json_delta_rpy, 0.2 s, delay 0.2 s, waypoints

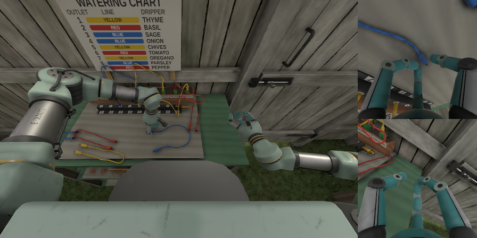R 479 -301 161, 97 10 -22, 10 -100 -1, 17, tips 0 -34 147, 8 4 147, -6 3 146. L 482 160 40, -3 17 -98, -100 8 5, 17, tips 0 37 139, 7 -2 135, -6 -2 134. Base. Head 0 53. Camera 100 -2 632, 60 0 -80, 0 -100 0

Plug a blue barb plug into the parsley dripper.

{"right": {"position": {"x": -0.4, "y": 0.1, "z": 0.3}, "grip": 0.11, "thumb": {"thumb_x": 0.0, "thumb_y": 0.0, "thumb_z": -0.6}, "index": {"index_x": -1.2, "index_y": 0.2, "index_z": -0.5}, "middle": {"middle_x": 1.3, "middle_y": 0.3, "middle_z": -0.5}}, "left": {"position": {"x": 0.1, "y": -1.1, "z": -27.5}, "rotation": {"roll": -0.1, "pitch": 0.0, "yaw": -0.2}, "grip": 0.07, "thumb": {"thumb_x": 0.0, "thumb_y": -6.3, "thumb_z": -6.2}, "index": {"index_x": -3.1, "index_y": 0.1, "index_z": -2.9}, "middle": {"middle_x": 2.2, "middle_y": -0.4, "middle_z": -1.2}}, "base": {"forward": 0.0, "left": -0.2, "turn_left": 0.0}, "head": {"pan": 0.1, "tilt": 0.0}}
